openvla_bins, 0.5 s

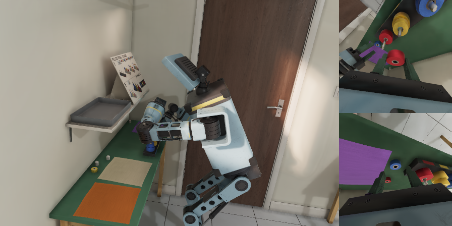R -81 136 1894, -52 85 5, 45 33 -83, 56. L -120 76 1694, -28 65 71, -90 8 -43, 45. Base. Camera 804, 9 -94 -33

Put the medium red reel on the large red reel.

128 128 128 128 128 128 130 144 123 171 127 143 134 93 128 128 128
